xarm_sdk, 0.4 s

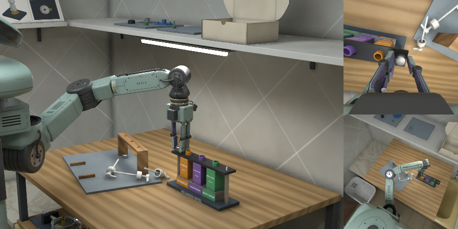R 765 -86 148, 0 0 -100, -20 98 0, 32. Base. Camera -290 -1495 704, 57 79 -24, 81 -59 0
arm.set_servo_cartesian([765.0, -86.5, 148.0, 180.0, 0.1, -168.7])
arm.set_gripper_position(226)
base.move(0.0, 0.0, 0.0)

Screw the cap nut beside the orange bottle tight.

arm.set_servo_cartesian([764.8, -86.7, 148.7, 180.0, 0.1, -116.8])
